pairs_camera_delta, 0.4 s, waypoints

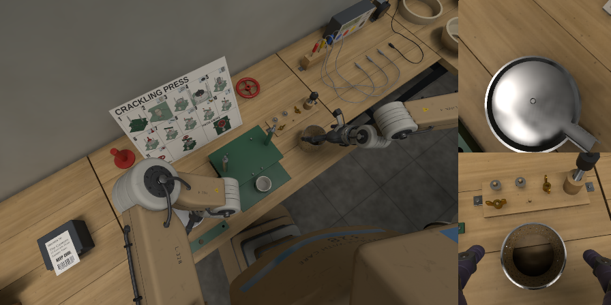R 344 -76 820, -21 -14 97, 92 -37 15, 114, tips 0 -66 146, 0 65 147. L -150 200 774, -46 25 85, 11 -93 34, 126, tips 0 102 126, 0 -102 129. Base. Camera 855, 1 -34 -94

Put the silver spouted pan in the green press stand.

R: grip=+1 thumb thumb_x=+0 thumb_y=+1 thumb_z=+0 index index_x=+0 index_y=+0 index_z=+0 | L: position x=+0 y=+7 z=+14 thumb thumb_x=+0 thumb_y=-13 thumb_z=+11 index index_x=+0 index_y=+14 index_z=+8 | base forward=+0 left=+0 turn_left=+0.0
